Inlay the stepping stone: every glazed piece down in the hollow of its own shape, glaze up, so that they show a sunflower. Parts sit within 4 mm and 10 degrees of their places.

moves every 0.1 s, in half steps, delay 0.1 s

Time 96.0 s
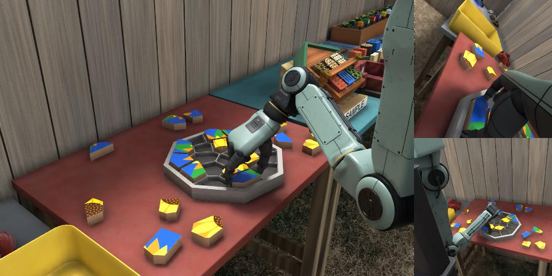C528 R528638461491598517410500455046t520513649i520602650m508554575r487551567e586606391

hold
R500500500t501509500i500490500
R500502500t501500500i500499500
Rt500499500i500501500
hold
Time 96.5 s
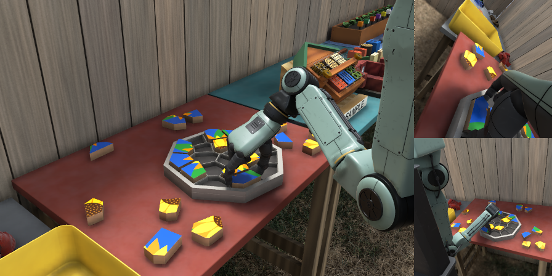C528 R528639461491598518410500455048t520512649i520603650m508554575r487551567e586606391

Rt499500500i500501500
R500498500t499499500i500501500
R500494500t500495500i500505500m500500501r500500501
R500488500501502498500t500492500i500506500m500499506r500498506
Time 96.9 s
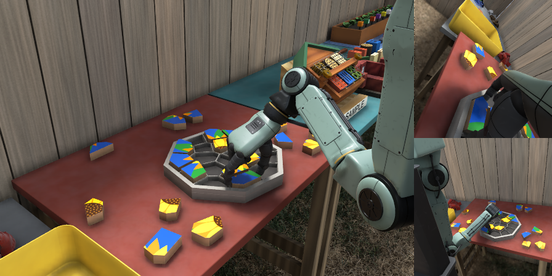C528 R528639461491598518410500456050t519510649i520605650m508554575r487551567e586606391

R498480503t500494500i500504500m500499507r500497508
R495474511500504500500i500501500m500500507r500497508
R487480535498514499500i500499500m500500507r500499506
R479488563497524498500m500499506r500500504
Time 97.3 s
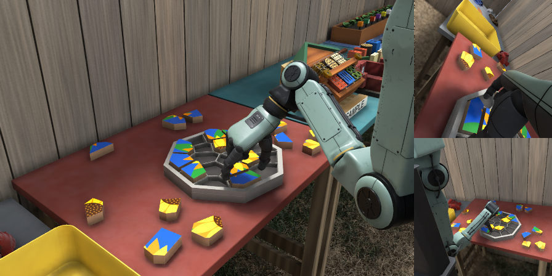C528 R527634462492598518410500457059t519504649i520610650m508554582r487548575e585606393

R469494589496534500500m500499505r500501503
R463494607496542500500r500500502
R461492613494544498500r500500501
R460492615496546500500
